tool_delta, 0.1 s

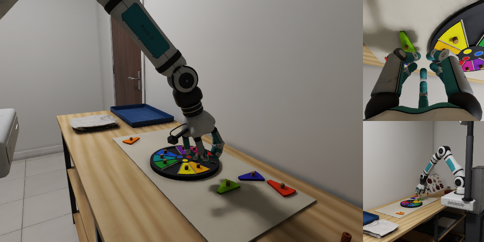R 90 290 628, 34 93 13, 19 -20 96, 31, tips 0 -24 146, 22 -7 146, 13 19 147, -14 19 147, -22 -7 147. Base. Camera 386, 1 28 96, 100 -3 0

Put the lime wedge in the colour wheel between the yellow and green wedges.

R464485518510514495499t500500500i500500500m500500500r501500500l500500500 B500500500
